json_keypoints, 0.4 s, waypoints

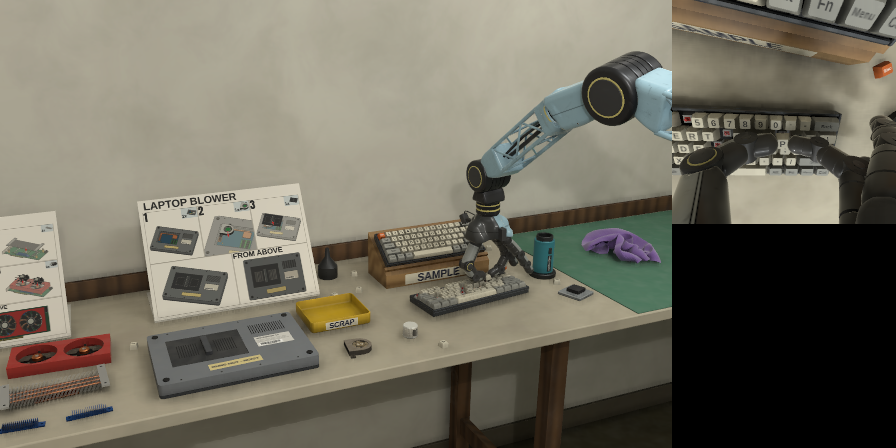R 737 -547 37, -3 -4 -100, -69 -72 5, 11, tips 0 -20 158, 30 114 166, 0 15 160, -30 114 166. Base. Camera 534 1180 744, 32 -90 -31, -94 -33 -2
{"arm": {"points": [740.3, -542.4, 156.8, 747.8, -536.1, 36.2, 726.5, -558.5, 37.6], "thumb": [0.0, -19.7, 158.1], "index": [30.3, 113.6, 165.7], "middle": [0.0, 14.6, 160.1], "ring": [-30.3, 114.0, 165.8]}, "base": [0.0, 0.0, 0.000]}

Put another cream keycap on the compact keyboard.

{"arm": {"points": [740.2, -542.6, 153.2, 748.3, -536.0, 32.5, 726.2, -559.2, 34.1], "thumb": [0.0, -19.5, 157.9], "index": [30.3, 113.7, 165.6], "middle": [0.0, 15.6, 160.1], "ring": [-30.3, 114.3, 165.5]}}
